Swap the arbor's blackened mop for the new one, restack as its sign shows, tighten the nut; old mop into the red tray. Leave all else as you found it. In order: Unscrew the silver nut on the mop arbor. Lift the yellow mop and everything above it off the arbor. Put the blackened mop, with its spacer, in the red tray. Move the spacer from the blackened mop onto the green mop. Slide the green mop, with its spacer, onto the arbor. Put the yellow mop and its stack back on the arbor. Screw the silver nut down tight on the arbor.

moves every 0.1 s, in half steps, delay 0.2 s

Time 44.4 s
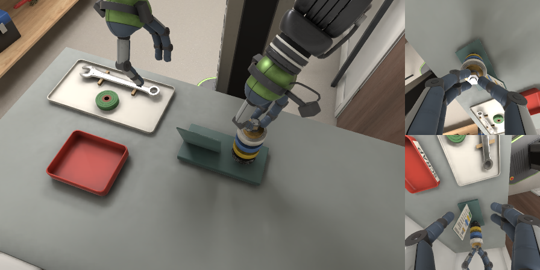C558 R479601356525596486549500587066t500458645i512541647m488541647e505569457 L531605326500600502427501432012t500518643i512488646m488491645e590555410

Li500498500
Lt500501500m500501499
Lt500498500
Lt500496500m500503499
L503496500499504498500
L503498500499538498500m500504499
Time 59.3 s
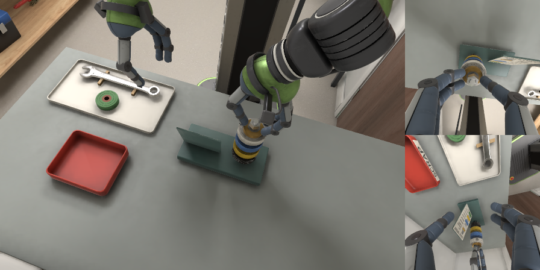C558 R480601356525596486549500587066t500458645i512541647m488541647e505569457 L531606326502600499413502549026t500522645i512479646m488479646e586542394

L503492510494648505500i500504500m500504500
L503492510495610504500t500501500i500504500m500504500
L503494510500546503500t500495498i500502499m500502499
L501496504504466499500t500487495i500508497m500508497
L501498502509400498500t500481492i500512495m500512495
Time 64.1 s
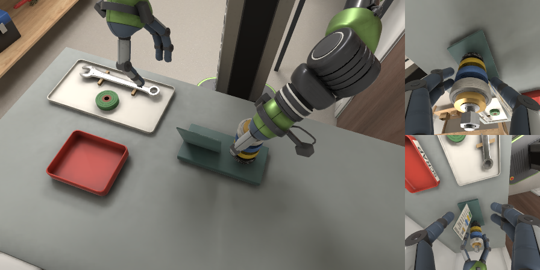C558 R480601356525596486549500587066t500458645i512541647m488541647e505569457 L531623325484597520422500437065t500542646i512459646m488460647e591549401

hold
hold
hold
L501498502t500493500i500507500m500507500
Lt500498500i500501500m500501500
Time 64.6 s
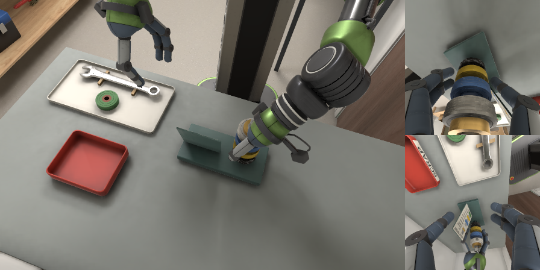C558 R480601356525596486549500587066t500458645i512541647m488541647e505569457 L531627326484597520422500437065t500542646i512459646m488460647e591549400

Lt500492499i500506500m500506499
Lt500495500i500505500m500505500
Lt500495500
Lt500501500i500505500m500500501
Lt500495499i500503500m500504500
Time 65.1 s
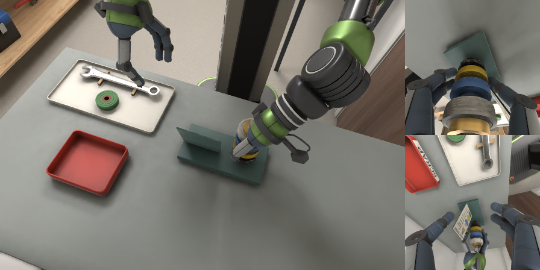C558 R480601356525596486549500587066t500458645i512541647m488541647e505569457 L531627325484597520422500437053t500536646i512466646m488465647e591549400

Lt500486497i500509499m500510498
Lt500478494i500515497m500517496
Lt500477494i500516497m500517496
L503496503t500477494i500517496m500518496
L503490503
L503484503
L503478503
L503478503
hold
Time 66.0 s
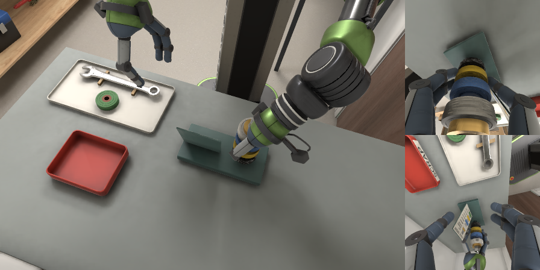C558 R479601356525596486549500587066t500458645i512541647m488541647e505570457 L531626325484597520422500437049t500533645i512467646m488466647e591549400

L503488503
hold
hold
hold
hold
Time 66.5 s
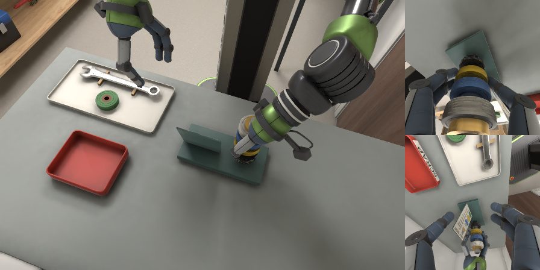C558 R479601356525596486549500587066t500458645i512541647m488541647e505569457 L531624325484597520422500437049t500533645i512467646m488466647e591550401

L503480503
L503460503
L503430503
L503408503
L503400503
L503406503
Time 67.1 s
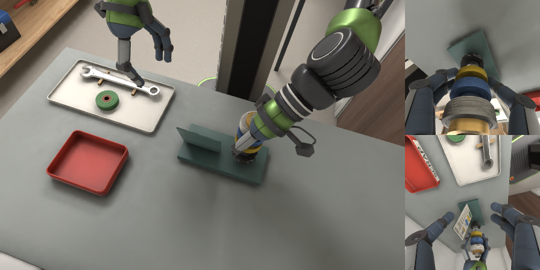C558 R479601356525596486549500587066t500458645i512541647m488541647e505569457 L531619325484597520422500437049t500533645i512467646m488466647e592551402

L503420503
R504498499 L503434503
R520498489 L503444503
R541498475 L507450502
R572500455 L527460499
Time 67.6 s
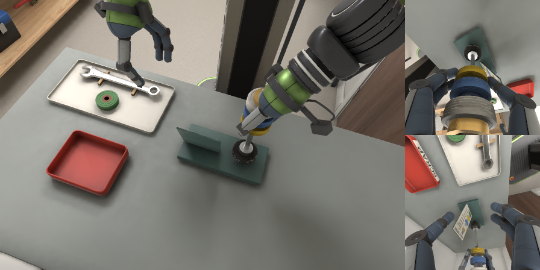C558 R480601355525596486549500587066t500458645i512541647m488541647e505569457 L531602325484597520422500437049t500533645i512467646m488466647e592552403

R595500439 L556474496
R612502425 L588486491
R619500422 L609494489
R624502421 L621504487
R622502425 L623516490
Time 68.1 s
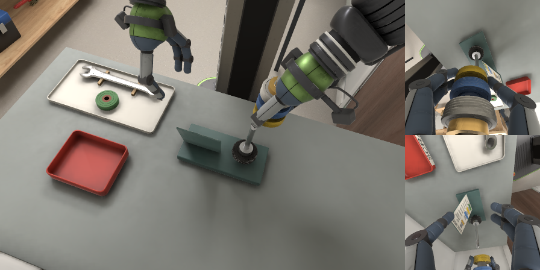C558 R492601347525596486549500587066t500458645i512541647m488541647e505569452 L537596325484597520422500437049t500533645i512467646m488466647e595553404

R620504432499498498500 L613538491
R617506441 L597564493
R613514452 L570588495
R605524461 L547608498
R578544473 L526618500
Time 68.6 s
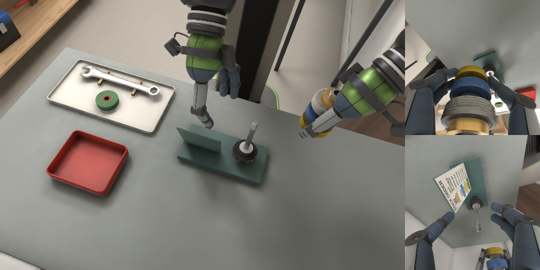C558 R518603331525596486549500587066t500458645i512541647m488541647e508567438 L561603322483597520422500437049t500533645i512467646m488466647e605556406

R551562484 L511622501
R528578493 L504618502
R512584498 L503610503
R504578502 L501590504
R500568503 L501568504
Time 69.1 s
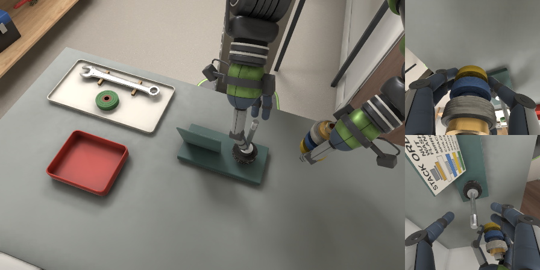C558 R530613326526596486549500587066t500458645i512541647m488541647e511566435 L565626321484596521422500437049t500533645i512467646m488466647e606555404

R500546503 L500540503
hold
hold
hold
hold
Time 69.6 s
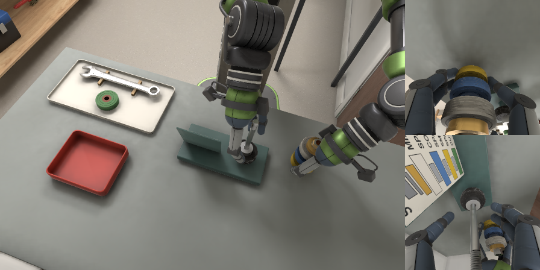C558 R531624326526596486549500587066t500458645i512541647m488541647e511566435 L565637321484597520422500437049t500533645i512467646m488466647e606553401

hold
hold
hold
R501498502 L498496504
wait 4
R503516503
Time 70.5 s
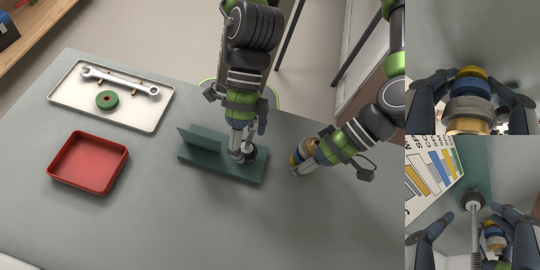C558 R531624326526596486549500587066t500458645i512541647m488541647e511566435 L565637322484597520422500437049t500533645i512467646m488466647e605553401

R501532504500500503500
R501544504
R501544504
R501532504
R501520504
L500498500
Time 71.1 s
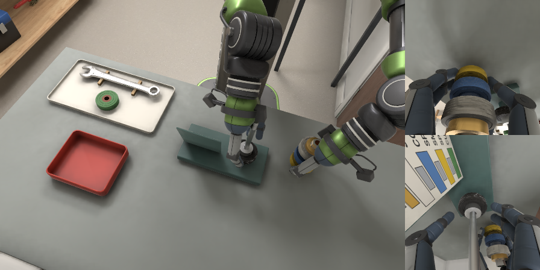C558 R531630326525596486549500587066t500458645i512541647m488541647e511565434 L565637322484597520422500437049t500533645i512467646m488466647e605553401

hold
hold
Rt500504500i500496500m500496500
Rt500512500i500488500m500488500
Rt500505500i500496500m500496500
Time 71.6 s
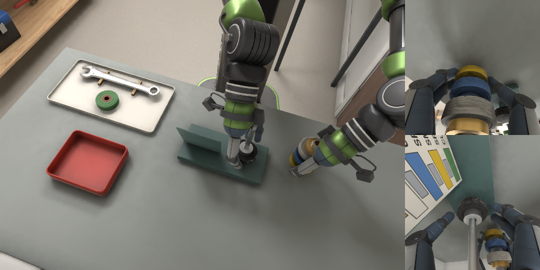C558 R531632326525596486549500587066t500458645i512541647m488541647e511565434 L565637321484597520422500437049t500533645i512467646m488466647e605553401

Rt500502500i500498500m500498500
Rt500503499i500497499m500498499
Rt500511498i500491499m500492499
Rt500517496i500487497m500487497 Lt500479495i500518496m500519495
Rt500519495i500485497m500486497
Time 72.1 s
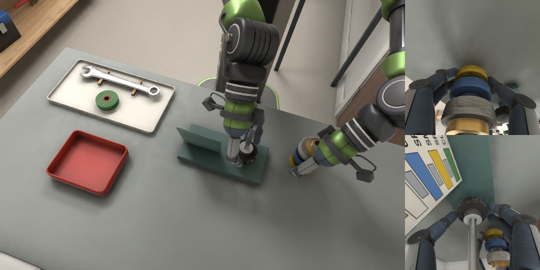C558 R531632326525596486549500587053t500464645i512535647m488534646e511565434 L565637321484597520422500437049t500533645i512467646m488466647e605553401

Rt500518496m500486497
R501498502
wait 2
R501486502
R501472502
R501448502
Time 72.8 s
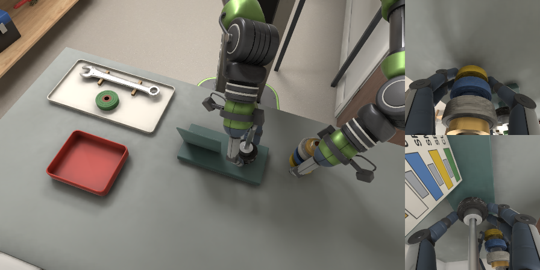C558 R531632326525596485549500587050t500466645i512533646m488532646e511565434 L565637321484597520422500437049t500533645i512467646m488467646e605553401

R501428502
R501408502
R503396503
R503388503
R503390503
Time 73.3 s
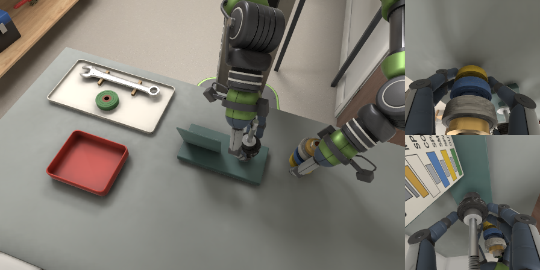C558 R531623326525596485549501587050t500466645i512533646m488532646e511566435 L565637321484597520422500437049t500533645i512467646m488467646e605553401

R503404503
R503420503
R503436503
R501448502
R491456502500502500500
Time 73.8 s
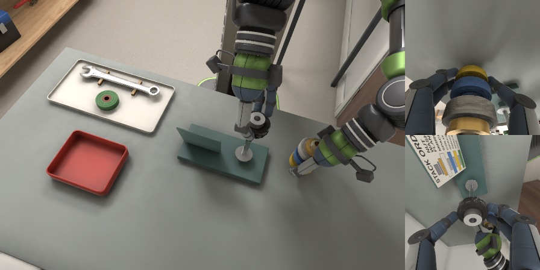C558 R531602326525596486549501587050t500466645i512533646m488532646e512565434 L565637321484597520422500437049t500533645i512467646m488467646e605553401

R474464500500506500500
R440480499500512500500
R406494498500518500500
R378506498500524500500 L500496503
R365514498500528500500
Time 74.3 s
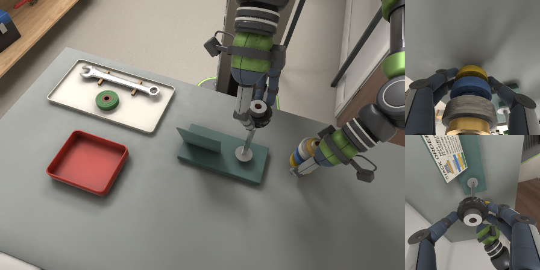C558 R526595326524596485552501586050t500466645i512533646m488532646e510565432 L565637321484597520422500437049t500533645i512467646m488467646e605553401

R358518499500528500500
R357520497500530500500
R357526497500530500500
R358534496498530501500
R362544498498530501500
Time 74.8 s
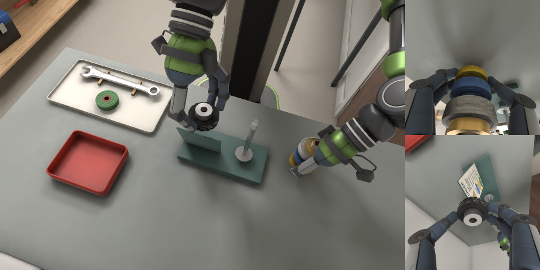C558 R500599325522596481566500575050t500466645i512533646m488532646e504565433 L565637321484597520422500437049t500533645i512467646m488467646e605553401

R365554498498530501500
R369564500498530501500
R373572499498530501500
R378578498500530503500
R381580499501530502500
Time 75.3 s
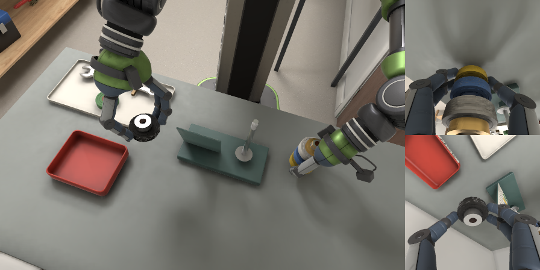C558 R473609324518596476580500560050t500466645i512533646m488532646e498564431 L565637321484597520422500437049t500533645i512467646m488467646e605553401

R385580500501528502500
R393574501498526501500
R413562501498522501500
R434546502498518501500
R462526500
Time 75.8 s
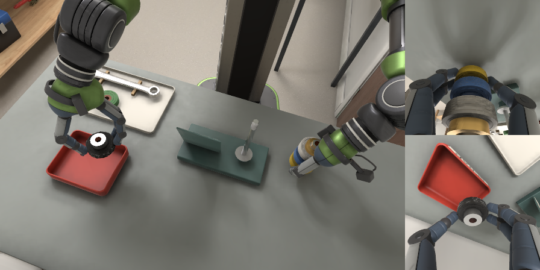C558 R450624323513596474590500544050t500466645i512533646m488532646e491561425 L565637321484597520422500437049t500533645i512467646m488467646e605553401

hold
R494502502
hold
hold
hold
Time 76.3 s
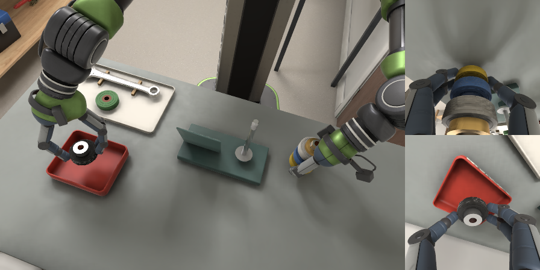C558 R443629323511596473592500538050t500466645i512533646m488532646e489559422 L565637321484597520422500437049t500533645i512467646m488467646e605553401

hold
R503496503
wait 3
R503516500
R503536497
R503552497
R502556499
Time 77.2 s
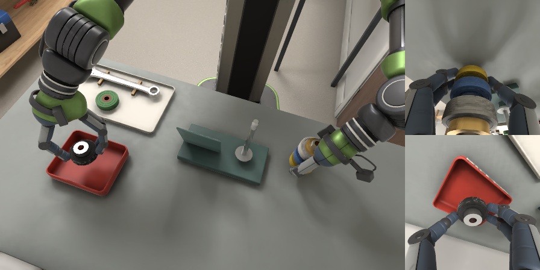C558 R443630323511596473592500538050t500466645i512533646m488532646e489559422 L565637321484597520422500437049t500533645i512467646m488467646e605553401

R501546502
R501534502
R503520503
R501508502500500500500t500513498i500489498m500490498
Rt500504500i500496500m500496500
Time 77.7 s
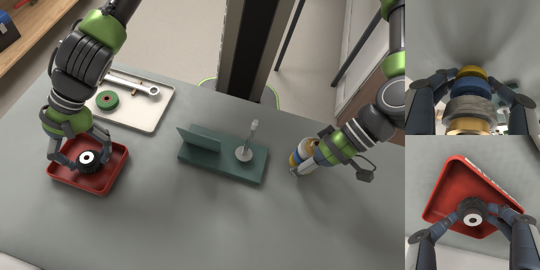C558 R444640322511596473592500538050t500466645i512533646m488532646e488557419 L565637321484597520422500437049t500533645i512467646m488467646e605553401

Rt500499500i500501500m500501500
Rt500498500i500502500m500502500
Rt500498500i500503500m500503500
R503498503
hold
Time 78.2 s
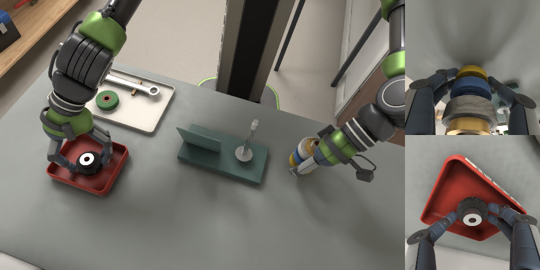C558 R443641322511596473592500538054t500463645i512534646m488534646e487556418 L565637321484597520422500437049t500533645i512467646m488467646e605553401

R503494503508500504500
R503488500516500507500i500503501
R502482499530500512500
R502476496538500515500t500504500i500496500m500496500
R501476494538500515500t500511500i500488499m500490500
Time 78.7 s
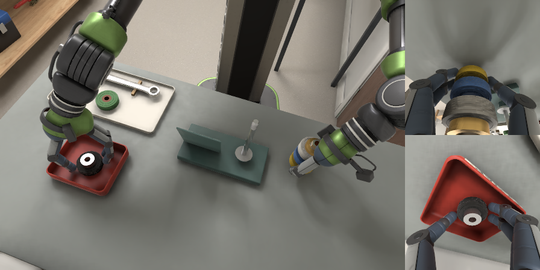C558 R444640322509597478592500538056t500463645i512537647m488535646e487556417 L565637321484597520422500437049t500533645i512467646m488467646e605553401

R502478496533500515500t500504500i500496499m500497500
Rt500511498i500492499m500492499
R503488503t500517495i500487497m500487497
Rt500502500i500498500m500497500
R501494504503500500500t500499501i500500501m500499500
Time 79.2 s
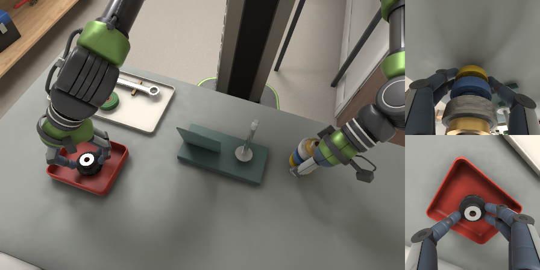C558 R443637321500600499592500538032t500476644i512526646m488525646e486547404 L565637321484597520422500437049t500533645i512467646m488467646e605553401

Rt500494503i500502502m500503502
Ri500500501
hold
hold
R503496503
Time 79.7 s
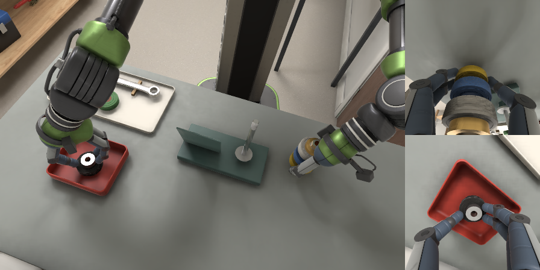C558 R443637321500600501592500538034t500474645i512525647m488525647e486547403 L565637321484597520422500437049t500533645i512467646m488467646e605553401

R503498503
R504502502498500501500
R506504501t500505500i500495500m500494500
hold
Rt500505500i500495500m500494500
Rt500502500i500499500m500498500
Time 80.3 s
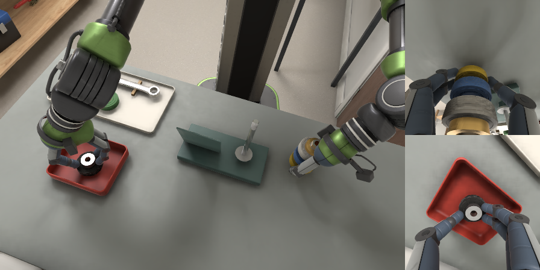C558 R444637321500600500592500538030t500476646i512523647m488523647e486546403 L565637321484597520422500437049t500533645i512467646m488467646e605553401

Rt500506498i500495499m500495499
Rt500511496i500491497m500492497
Rt500512496i500490497m500491497
Ri500490497
Rt500509497m500494498
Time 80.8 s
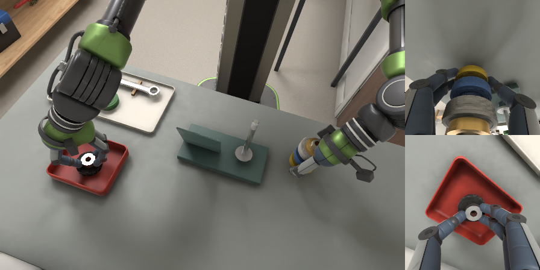C558 R444638321500600500592500538021t500481645i512520646m488517646e486546403 L565637321484597520422500437049t500533645i512467646m488467646e605553401

Rt500508497m500495498
Rt500508498
Rt500507498i500491498m500495499
hold
R501494504i500492498m500496499
R501484504t500507498i500493498
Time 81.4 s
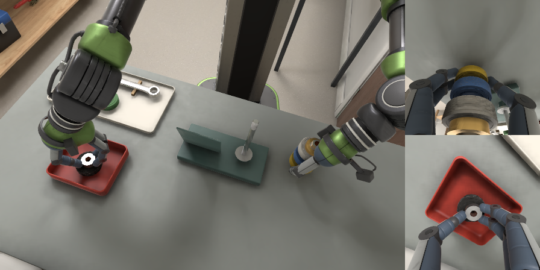C558 R444638321500600500592500538020t500481645i512520646m488517646e486546403 L565637321484597520422500437049t500533645i512467646m488467646e605553401

R501468504t500506498i500494498m500497499
R502446512
R503436529500502500500t500505498i500493498m500498499
R506448567500506500500
R506468603500512500500m500497499
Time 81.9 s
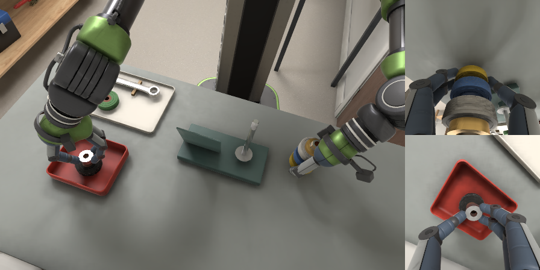C558 R444632322500600500592501538021t500481645i512521647m488517646e488550408 L565637321484597520422500437049t500533645i512467646m488467646e605553401

R507488630500514500500t500506498
R506498641500516500500t500507498i500491497m500496499
R507502646500516500500
R507504646500514500500
R506508641502514499500m500496499
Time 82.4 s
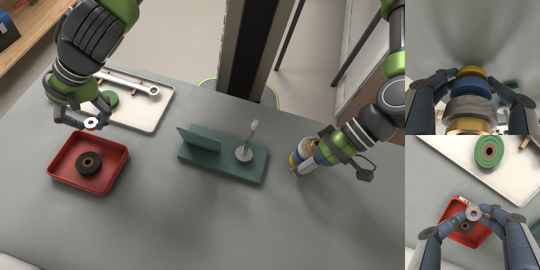C558 R445628345500600499595501530021t500481645i512520646m488517646e494563430 L565637322484597520422500437049t500533645i512467646m488467646e605553401

R506516626502512499500
R506528590
R506534555500506500500
R503528526
hold
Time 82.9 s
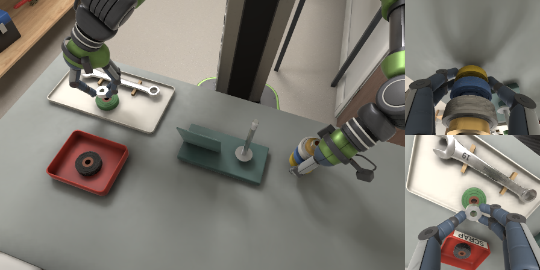C558 R446631365500600500597500523020t500481645i512520646m488517646e500568447 L565637322484597520422500437049t500533645i512467646m488467646e605553401

hold
hold
hold
R500506500
R500514500503500500500
R499518498
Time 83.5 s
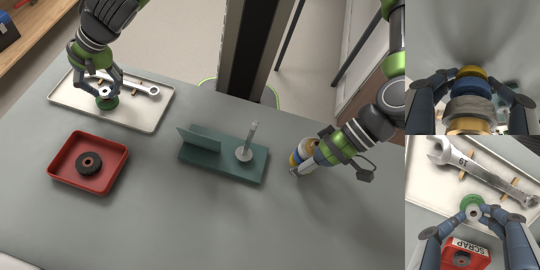C558 R446634367500600499598500522020t500481645i512520646m488517646e501569449 L565637321484597520422500437049t500533645i512467646m488467646e605553401

R500516500
hold
R501504502t500505499i500494498m500497499
Rt500502500i500498500m500499500
Rt500499500i500501500m500501500
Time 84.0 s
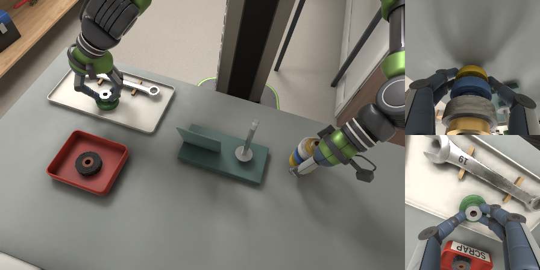C558 R445637367500600501598500522020t500481645i512520646m488517646e500568448 L565637321484597520422500437049t500533645i512467646m488467646e605553401

Rt500498500i500502500m500502500
Rt500497500i500503500m500504500
Rt500496500i500504500m500505500
Rt500495500i500505500m500507500
Ri500503500
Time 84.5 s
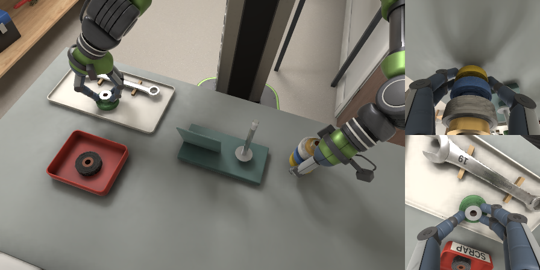C558 R445638367500600501598500522026t500478645i512523647m488519646e500568448 L565637321484597520422500437049t500533645i512467646m488467646e605553401

Ri500501500
hold
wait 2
R501498504494500499500t500491500i500508500m500509500
R501498504490500498500t500485500i500515500m500515500
R502498506483500495500t500486500m500514500
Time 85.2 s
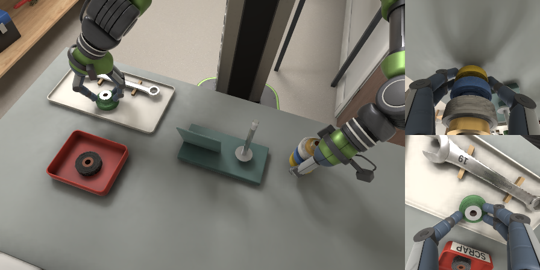C558 R445638367500600501598500522036t500473645i512526647m488526646e500568448 L565637321484597520422500437049t500533645i512467646m488467646e605553401

R502498506479500496500
R502498506475500494500
R501498507472500494500
R501498507472500494500
R501498507472500494500
